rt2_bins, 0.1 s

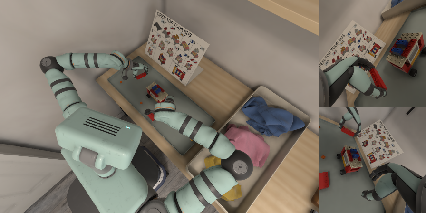R 441 54 196, 0 -1 -100, 88 47 0, 38, tips 13 14 105, 20 65 105, 5 65 105. L 486 332 147, 0 0 -100, -96 27 0, 58, tips 13 -3 105, 20 -74 105, 6 -74 105. Base. Camera 227 -146 897, 24 31 -92, 72 -69 -4

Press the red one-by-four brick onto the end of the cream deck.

0 130 145 120 128 128 128 136 128 128 128 128 128 128 128 128 128 130 115 129 129 127 138 117 128 128 128 128 128 128 128 128 128 128 128 128
